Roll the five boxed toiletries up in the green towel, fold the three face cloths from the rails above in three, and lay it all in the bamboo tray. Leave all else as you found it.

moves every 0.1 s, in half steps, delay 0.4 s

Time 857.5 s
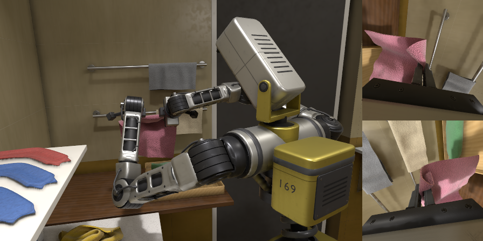C513 R481558517473540588504592460009e562530496 L447558514480541589496409541004e458596425

R500468500e499464502 L500468500e502466497
R500486500 L500486500e502484497
hold
hold
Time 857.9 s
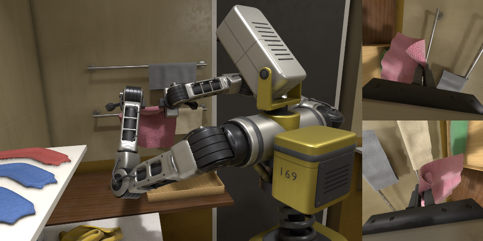C513 R481549517473540588504592460009e562521496 L447549514480541589496409541004e458587426

hold
hold
hold
hold
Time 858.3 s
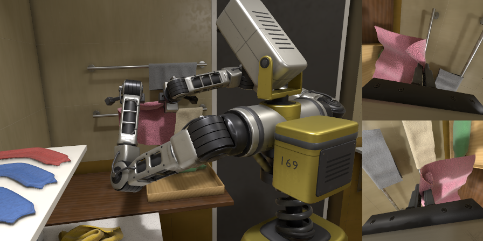C513 R481545517473540588504592460009e562516496 L447545514480541589496409541004e458582425

hold
hold
hold
hold
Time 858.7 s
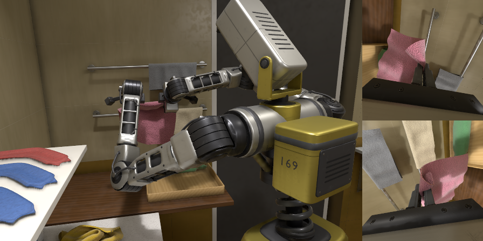C513 R481545517473540588504592460009e562516496 L447545514480541589496409541004e458582425

hold
hold
hold
hold
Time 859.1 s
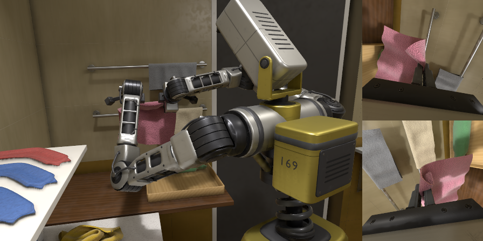C513 R481545517473540588504592460009e562516496 L447545514480541589496409541004e458582425

hold
hold
hold
hold
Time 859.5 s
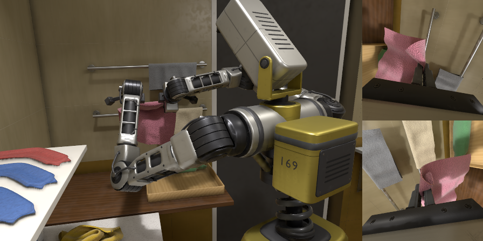C513 R481545517473540588504592460009e562516496 L447544514480541589496409541004e458582425

hold
hold
hold
hold
